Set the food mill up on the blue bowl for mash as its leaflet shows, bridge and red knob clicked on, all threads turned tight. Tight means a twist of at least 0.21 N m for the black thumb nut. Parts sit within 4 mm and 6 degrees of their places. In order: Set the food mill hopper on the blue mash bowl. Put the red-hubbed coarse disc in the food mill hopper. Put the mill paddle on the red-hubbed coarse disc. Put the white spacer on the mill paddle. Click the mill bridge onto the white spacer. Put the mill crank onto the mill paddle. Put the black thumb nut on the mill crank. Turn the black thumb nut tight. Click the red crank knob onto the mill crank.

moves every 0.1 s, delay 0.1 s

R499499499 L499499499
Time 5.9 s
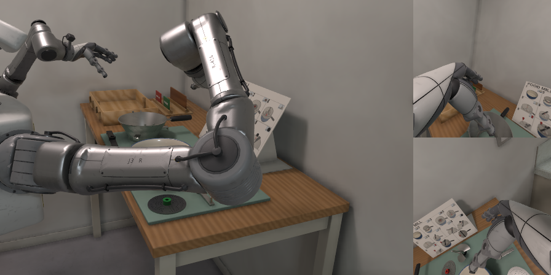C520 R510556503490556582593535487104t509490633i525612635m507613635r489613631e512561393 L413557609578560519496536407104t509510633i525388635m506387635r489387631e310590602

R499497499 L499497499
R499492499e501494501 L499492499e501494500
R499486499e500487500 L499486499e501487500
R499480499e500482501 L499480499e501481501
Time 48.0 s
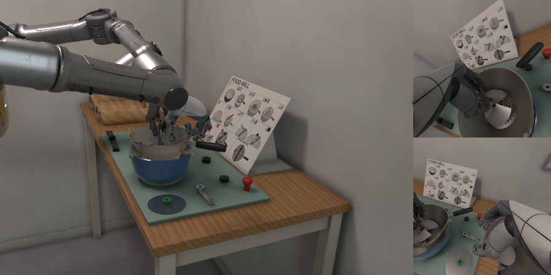C520 R491579481483590539592500540045t514520634i526581635m507581636r489543571e416519390 L469594534502600503443504418023t515469634i526429635m506430635r489455566e415520586

L498485501t499507500i500494500m500494500r500501504
L498478501t498509500i500491500m500491500r500501503
L497473502500500499500t499508500i500492500m500492500
L494468510497498496500
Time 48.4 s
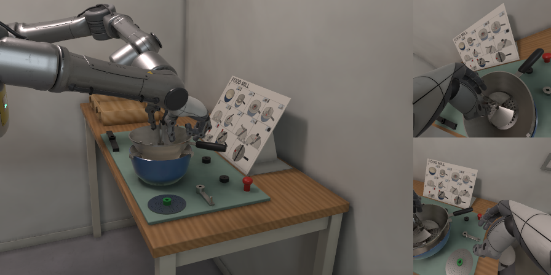C520 R491579481483590539592500540045t514520634i526581635m507581636r489543571e416519390 L469587534503600503443504418038t514476634i526422635m507422635r489457571e414517586

L489468520494496493500e492485530
L483482533494495492500e490493542
L479500542495495493500
L478512543495496495500
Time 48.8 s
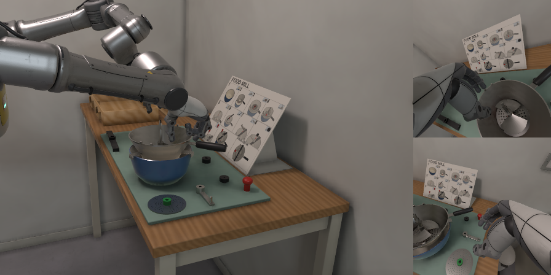C520 R490579481483590539592500540045t514520634i526581635m507581636r489543571e416519390 L464577544514599496448503414044t514479634i525419635m507419635r489457571e410510599

L478518542496497495500
L478521541497497495500
L479521540497497495500
L480523539497497496500
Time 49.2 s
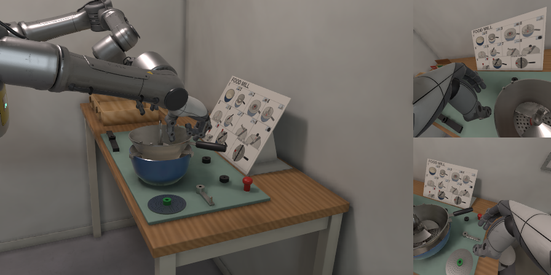C520 R491579481483590539592500540045t514520634i526581635m507581636r489543571e416519390 L455585562523597490453502412044t514479634i525419635m507419635r489457571e404513619

L480526539497496496500
L481529537497496495500
L482533533497497494500
L484537527496496493500
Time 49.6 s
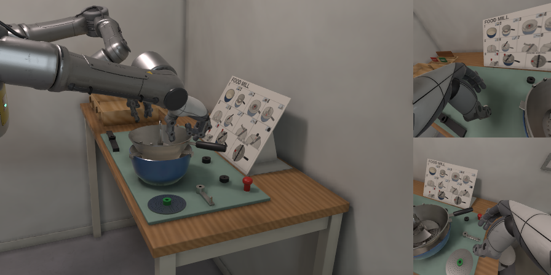C520 R491579481483590539592500540045t514520634i526581635m507581636r489543571e416519390 L448598578531594487457501410044t514479634i525419635m507419635r489457571e395520635

L487540522496496493500
L491538514497497494500
L494534508498497495500
L497526504498497496500
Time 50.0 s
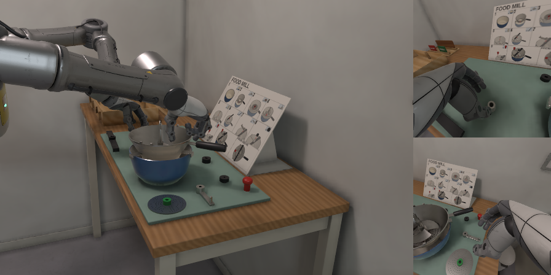C520 R491579481483590539592500540045t514520634i526581635m507581636r489543571e416519390 L444615586540590483462500408044t514479634i525419635m507419635r489457571e390532644

L498518501499498497500
L498509500
hold
hold
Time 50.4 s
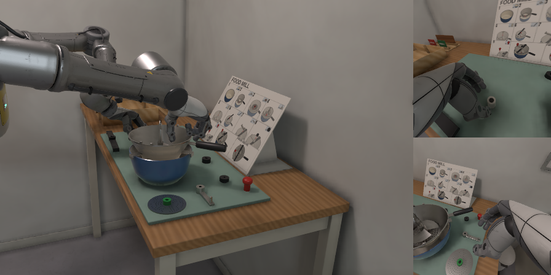C520 R491579481483590539592500540045t514520634i526581635m507581636r489543571e416519390 L444621587544588483464500407044t514479634i525419635m507419635r489457571e391539644

hold
L502506499t501495500i500503500m500504500
L505512498t501494500i500504500m500505500
L506513498i500504500m500505500
L504511498i500504500m500503500
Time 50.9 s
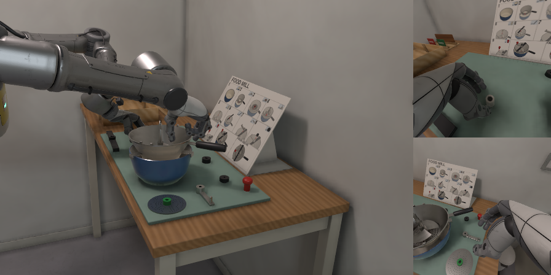C520 R491579481483590539592500540045t514520634i526581635m507581636r489543571e416519390 L445624586544589483464500407038t514476634i525422635m506422635r489457571e392542643

L503509499t500496499i500501500m500502499
L502507499t500499500m500501500
L502505499t500499500i501500500
L501503499t500494499i500503500m500503500r500500498
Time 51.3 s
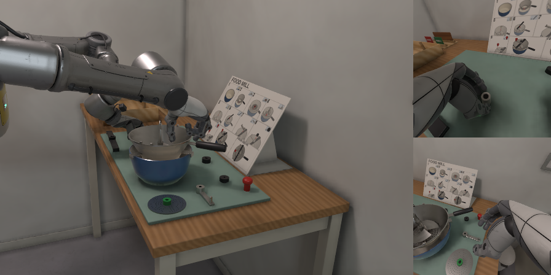C520 R491579481483590539592500540045t514520634i526581635m507581636r489543571e416519390 L447629586543589484464500407031t515472634i525424635m506426635r489457571e393545641

L500501500t500501500i500502500m501500500r500499500
Lr500500501
Lm500499500r500500501
hold
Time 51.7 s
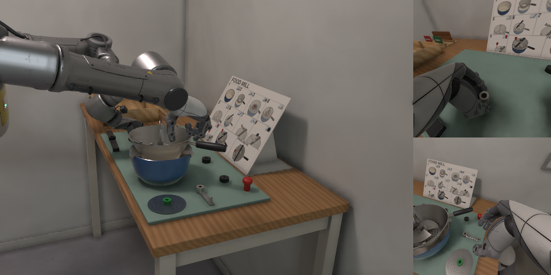C520 R491579481483590539592500540045t514520634i526581635m507581636r489543571e416519390 L448630585544589484464500407029t515471634i526426635m507426635r489456571e393546641

Lt500499500i500501500m500502500
Lt501495500i500504500m500505500
Lt501492500i500508500m500508500
Lt502490500i500510500m500507500
Lt501497500i500505500m500505500
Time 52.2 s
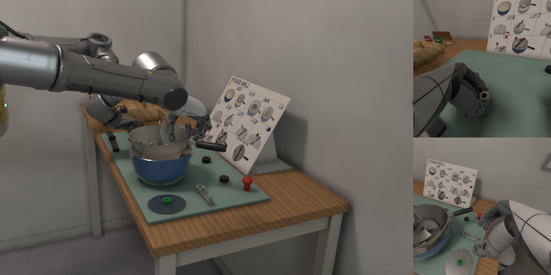C520 R491579481483590539592500540045t514520634i526581635m507581636r489543571e416519390 L448630585544589483464500407022t515469634i526430635m507431635r489457571e393546641

Li500501499m500501499
Lt500493497i499502498m500503498r500500498
Lt501487496i499505498m500505498r500500497
L498498500t501486496i499506499m499506498r500500497
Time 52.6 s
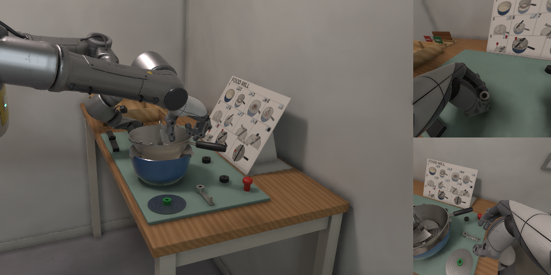C520 R491579481483590539592500540045t514520634i526581635m507581636r489543571e416519390 L448630585544588484464500407018t516467634i526433635m507433635r489456571e393546641

L498493500t501487496i499507498r500500497
L499486500t501488497i498508498r500500497
L500471498t501488497m500506498r500500497
L501457495t501488497r500500497
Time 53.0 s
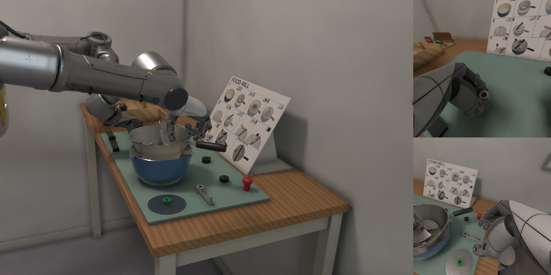C520 R491579481483590539592500540045t514520634i526581635m507581636r489543571e416519390 L448627585544588483464500407015t516465634i526433635m506434635r489456567e393544641

L503453489t501487496r500499497
L506454484t501487496r500499497
L508457478t501487496r500499497
L510460474t500487496r500499498
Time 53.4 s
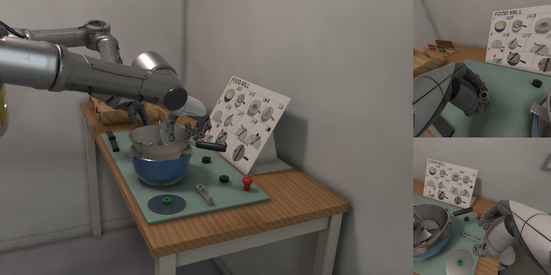C520 R490579481483590539592500540045t514520634i526581635m507581636r489543571e416519390 L449608581544588484464500407015t516465634i525433635m506435635r489456563e394531639

L511463470t500487496
L512465468t500487496r500498499
L512468466t500487496
L513470464t500487496
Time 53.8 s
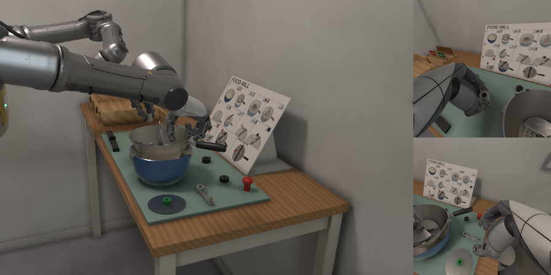C520 R491579481483590539592500540045t514520634i526581635m507581636r489543571e416519390 L455591568543589484464500407015t516465634i525433635m506435635r489454561e400522629

L513471463t500487496
L513471463499500499500t500487496
L514474462t500487496
L514479461t500487496
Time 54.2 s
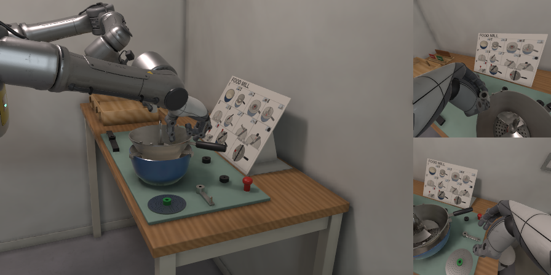C520 R491579480483590539592500540045t514520634i526581635m507581636r489543571e416519390 L461579551543589484464500407015t516465634i525433635m506435635r489453560e407516615

L512492466t500487496
L509505474t500487496
L505513486t500487496
L500514496t499487496
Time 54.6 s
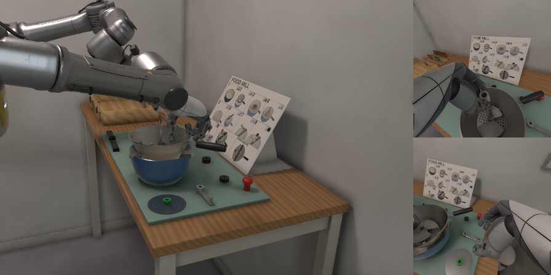C520 R491579480483590539592500540045t514520634i526581635m507581636r489543571e416519390 L467575536543589484464500407015t516465634i525433635m506435635r489453560e411515600

L498509501t499487496
Lt499487496
Lt499487496
Lt499487496
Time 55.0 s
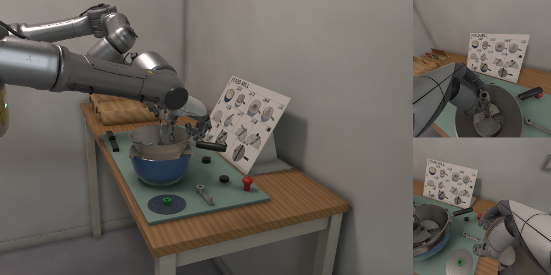C520 R491579481483590539592500540045t514520634i526581635m507581636r489543571e416519390 L468579535544588483464500407015t516465634i525433635m506435635r489453560e412517599

L499499500501500500500t499487496
L499499499504500504500t499487496
L500499498507500508500t499488496e502493482
L500501498506500506500t499488496e501491483
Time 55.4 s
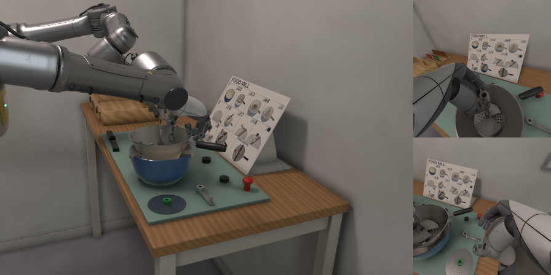C520 R491579480483590539592500540045t514520634i526581635m507581636r489543571e416519390 L468579535543589484464501407015t516465634i525433635m506435635r489453560e413517597

L499503499t499488496e500493491
L498505501t499487497e500499497
L498507502t499487497e501503498
L498508502t499487497m500505498e502507498
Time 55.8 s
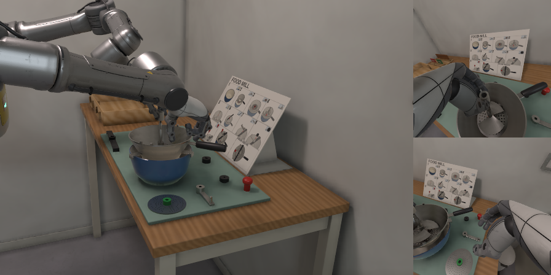C520 R491579480483590539592500540045t514520634i526581635m507581636r489543571e416519390 L468581534537592490464505407015t516466634i525433635m506435635r489453560e413514593

L498509500t499487496
L498514500t498487496
L499518500t498487496
L499521500t498487496
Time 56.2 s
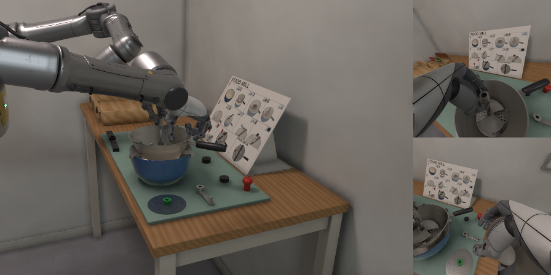C520 R491579481483590539592500540045t514520634i526581635m507581636r489543571e416519390 L468586535537592490464504407015t516465634i525433635m506435635r489453560e413517592

L498521501t498487496
L498518501t498487496
L498515501t498487496
L498511500t498487496
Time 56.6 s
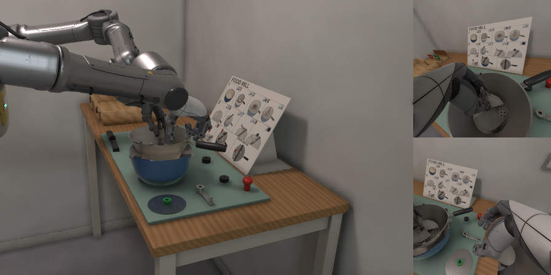C520 R491579481483590539592500540045t514520634i526581635m507581636r489543571e416519390 L468596535537592490464504407015t516465634i525433635m506435635r489453560e415522591

L498507500t498487496
L499503501t498487496
Lt498487496
Lt498487496
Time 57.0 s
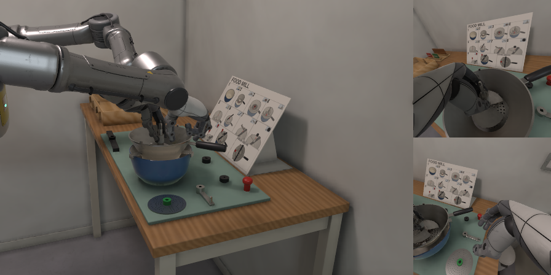C520 R491579481483590539592500540045t514520634i526581635m507581636r489543571e416519390 L468599534537592490464505407015t516465634i525433635m506435635r489453560e415524591

Lt498487496
Lt497487496
Lt497487496
Lt499494498i500504499m500502499
L498498501t500499500i500501500m500501500
Lt500501500i500499500m500499500
Lm500499500
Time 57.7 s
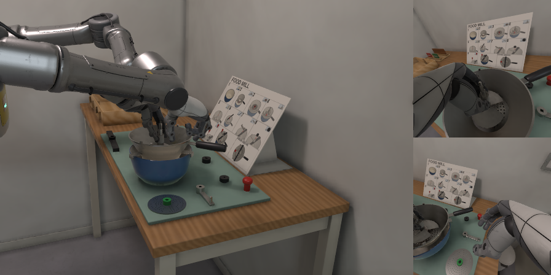C520 R491579481483590539592500540045t514520634i526581635m507581636r489543571e416519390 L468599535537592490464504407017t516466634i526433636m507434635r489453560e415524591

L499499500t500500499i500499500m500499500
Lt500501500i500498500m500498500
Lt499505500i500495500m500494500
Lt499506500i500494500m500493500r500502505
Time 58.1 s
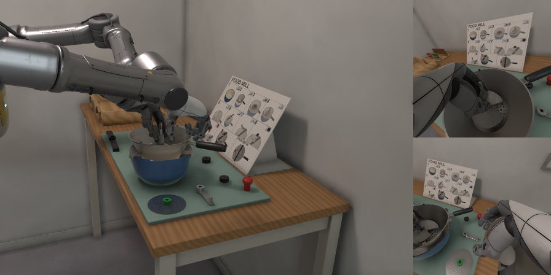C520 R491579481483590539592500540045t514520634i526581635m507581636r489543571e416519390 L468599535537592490464504407019t516467634i526431636m507433636r489453560e415524591

Lt499504500i500496500
Lr500501506
L498495501t500501500i500499500m500498500r500501506
L498488501t499504500i500496500m500495500r500501505
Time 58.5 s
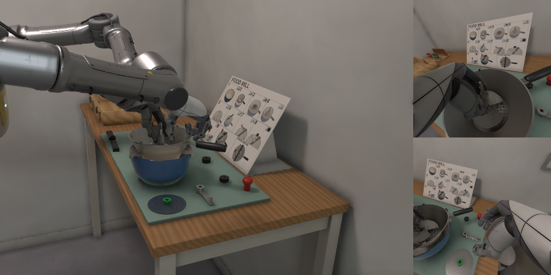C520 R491579481483590539592500540045t514520634i526581635m507581636r489543571e416519390 L468599534537592490464504407031t515473634i526426636m507426636r489455565e415524591

L498480500t499507500i500493500m500493500r500501504
L499472500
L498467501500502501500
L497464503500504502500
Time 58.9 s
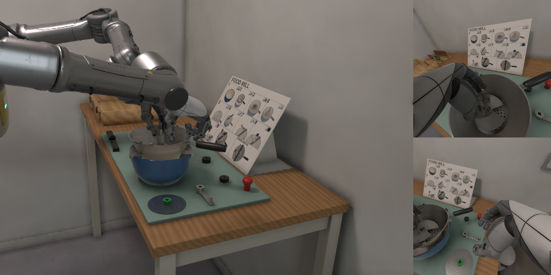C520 R491579481483590539592500540045t514520634i526581635m507581636r489543571e416519390 L468591534537592490464504407043t514479634i526420636m507419636r489456571e414519592

L492468510501508504500
L484477523502513506500
L477492533503515506500
L473507539503513505500
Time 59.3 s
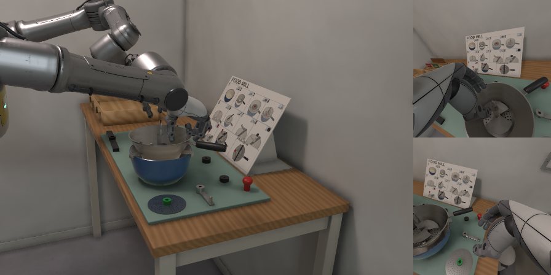C520 R491579480483590539592500540045t514520634i526581635m507581636r489543571e416519390 L465578539530595488452504412045t514480634i526419636m507419636r489456571e410510601

L471517540502511505500
L471522540502510505500
L471524539503510505500
L472524538503510504500
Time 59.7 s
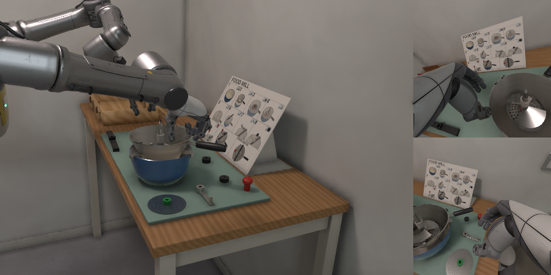C520 R491579481483590539592500540045t514520634i526581635m507581636r489543571e416519390 L452585556521597486437503423045t514480634i526419636m507419636r489456571e401510621

L471525538503510504500
L471525538503510505500
L471524538504510505500
L472524538504510504500
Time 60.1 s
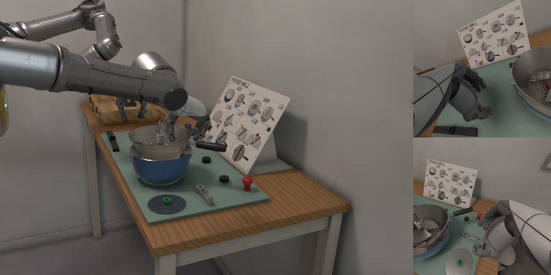C520 R491579481483590539592500540045t514520634i526581635m507581636r489543571e416519390 L441595571514598488426502432045t514480634i526419636m507419636r489456571e391514638

L472524538504511503500
L471524538504511503500
L471524538504510503500
L471525538504510503500
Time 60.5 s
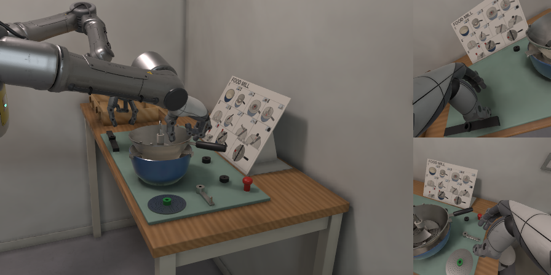C520 R491579481483590539592500540045t514520634i526581635m507581636r489543571e416519390 L427607590506600493415502447045t514480634i526419636m507419636r489456571e376518653

L473523535504510503500
L477519530503508503500
L481515524503506502500
L486512518502505501500
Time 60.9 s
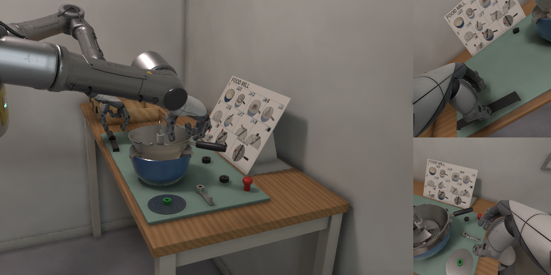C520 R490579481483590539592500540045t514520634i526581635m507581636r489543571e416519390 L416617605501600498408500460045t514480634i526419636m507419636r489456571e360521663

L491507512501503500500
L495502505501501500500
L498500501
hold
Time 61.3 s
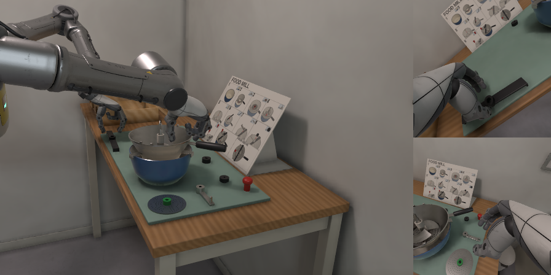C520 R490579481483590539592500540045t514520634i526581635m507581636r489543571e416519390 L412621610500600500406500465045t514480634i526419636m507419636r489456571e353522666

hold
hold
hold
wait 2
L499507500t501495500i500505500m500504500e506502499
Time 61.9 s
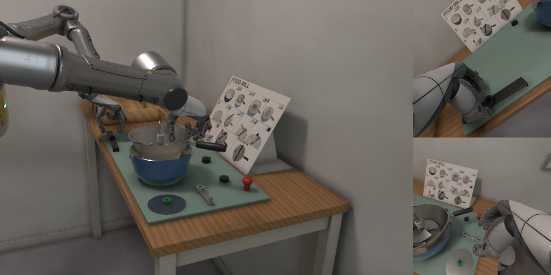C520 R491579481483590539592500540045t514520634i526581635m507581636r489543571e416519390 L412621610500600500406500465045t514480634i526419636m507419636r489456571e354522666

L499514501t500496499i500502499m500502499
L499515501t501491499i500504499m500504499r500500498
L498513501t500498500i500502500m500502500r500501500
L498510501t500498500
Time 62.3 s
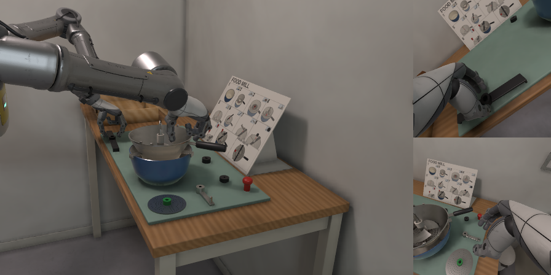C520 R491579481483590539592500540045t514520634i526581635m507581636r489543571e416519390 L412627611500600500406500465035t515473634i526422635m507422635r489456570e356525665

L499508500t500494499i499504500m500504499r500500498
L499506500t500501500i500501500m500501500r500499500
L499504500
Lr500500502
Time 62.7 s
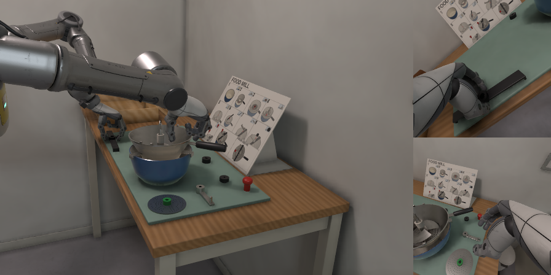C520 R491579481483590539592500540045t514520634i526581635m507581636r489543571e416519390 L412630611500600500406500465030t515471633i525425635m507425635r489456570e357528665

Li500499500
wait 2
Lt500498500i500504500m500503500
Lt501494500i500507500m500507500
Lt501491500i500510500m500510500
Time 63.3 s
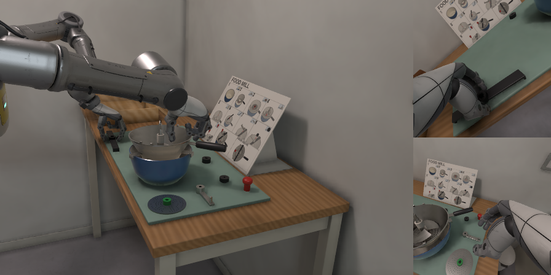C520 R491579481483590539592500540045t514520634i526581635m507581636r489543571e416519390 L412631610500600500406500465031t515473634i526426635m507426635r489456571e357528665

Lt502490501m500510500
Lt500501500i500501500m500501500
Lt500496498i499502499m500502498r500500499
Lt501490496i499505498m500504497r500500497
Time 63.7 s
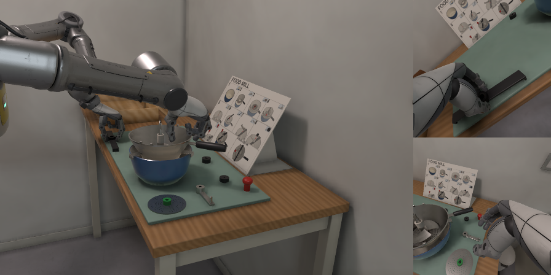C520 R491579481483590539592500540045t514520634i526581635m507581636r489543571e416519390 L412630610500600500406500465023t515470635i526431636m507431636r489456571e357528665

Lt501486496i499506498m500506497
L499496501t501487496r500500497
L499490501t501486497i499507498m500507498r500500497
L501478497500503500500t501487497r500500497
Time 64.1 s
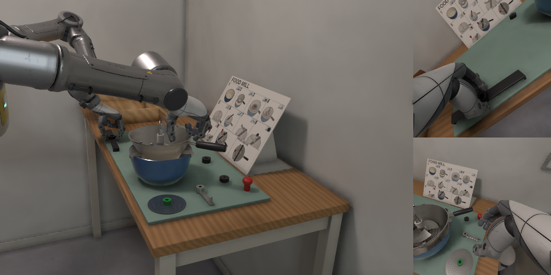C520 R491579481483590539592500540045t514520634i526581635m507581636r489543571e416519390 L412629611500600500406500465021t515468634i525431635m507432635r489456568e357528666

L505463490500507500500t501487497r500500497
L511456483500508500500t501487496r500499497
L517458476500508500500t501487496r500499497e511469487
L522463471500508500500t501487496r500499497e520472483
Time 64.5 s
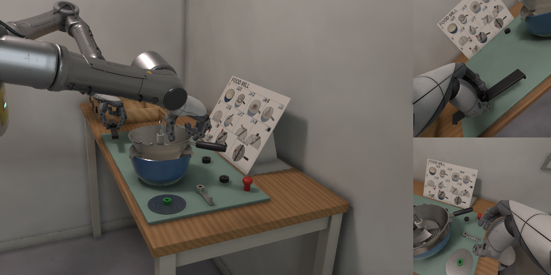C520 R490579481483590539592500540045t514520634i526581635m507581636r489543571e416519390 L416614605500600500403501474021t515468634i525431635m507432635r489456564e356518664

L524468468499507500500t501487496e524477481
L524470466499506501500t501487496r500499498
L525472465500506500500t501487497
L525473464500507499500t501487497r499498499
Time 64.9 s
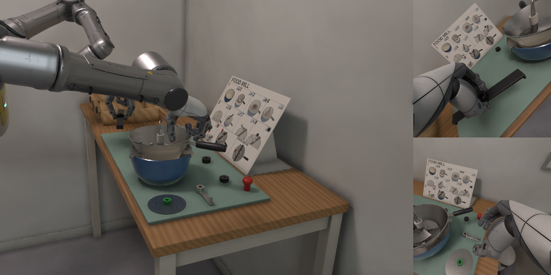C520 R491579481483590539592500540045t514520634i526581635m507581636r489543571e416519390 L427600591500600500401500484021t515468634i525431635m507432635r489455561e366507656

L525473465499507500500t501487497
L525473465499507500500t501487496m499506497
L525474465499507499500t501487496
L526474465500507499500t501487496e520487475
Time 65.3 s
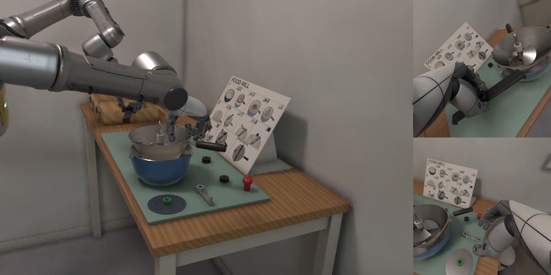C520 R491579481483591539592500540045t514520634i526581635m507581636r489543571e416519390 L439588575500600500400500495021t515469634i525431635m507432635r488453560e377500645

L526473465500507500500t501487497
L525473464499507500500t501487497
L525474465499507499500t501487497
L526475465499508499500t501486496
